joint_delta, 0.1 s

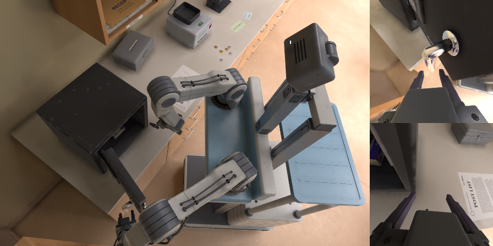R joints -28 65 137 59 -46 14, 580 -194 69, 36 -50 -79, -64 -75 18, 80. L joints 35 66 97 -127 -44 25, 675 301 73, 17 -56 -81, -95 -30 1, 40. Torso joints 896. Camera 548 438 1235, -9 -47 -88, -99 -3 12

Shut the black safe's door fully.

R649511531409445471500 L472510507537516486500
